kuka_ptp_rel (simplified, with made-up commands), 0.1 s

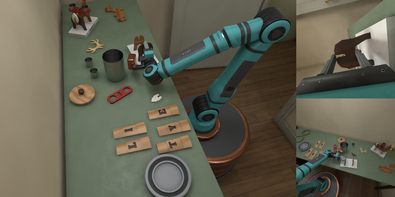R joints 11 -20 142 -89 84 30, 360 -285 99, -11 -99 -7, -1 8 -100, 60. Camera 628 664 894, -18 -60 -78, -96 29 0

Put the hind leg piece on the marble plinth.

PTP_REL {A1 -0.43, A2 0.32, A3 0.41, A4 -0.33, A5 0.84, A6 1.04}
GRIP(50.6)
